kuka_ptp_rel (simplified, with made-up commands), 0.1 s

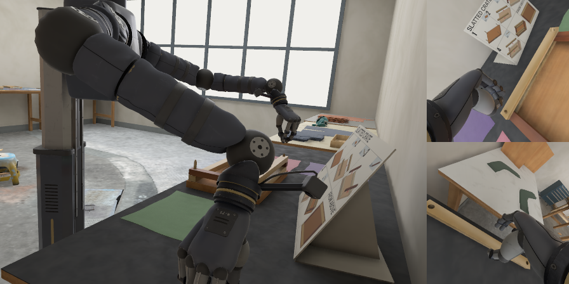R joints 34 79 -61 78 54 -83 128, 356 -677 863, 0 0 -100, -52 -86 0, 56, tips 15 11 124, 24 82 125, 6 82 125, -10 40 66, -22 40 59. L joints 70 29 -71 62 91 -58 -36, 670 137 963, 0 0 -100, -51 86 0, 0, tips 14 -37 121, 25 -51 126, 5 -50 126, -10 -43 56, -22 -42 51. Torso joints 762. Base. Camera 304 -1036 1160, 8 98 -19, 100 -6 8

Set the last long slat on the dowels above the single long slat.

R: PTP_REL {A1 -0.23, A2 -0.34, A3 -0.08, A4 -0.36, A5 -0.15, A6 0.32, A7 0.13}
R: GRIP(46.0)
L: SET_thumb({thumb_x 2.3, thumb_y -14.2, thumb_z -6.7})
L: SET_index({index_x -2.5, index_y 7.4, index_z -3.5})
L: SET_middle({middle_x -0.5, middle_y 7.1, middle_z -4.6})
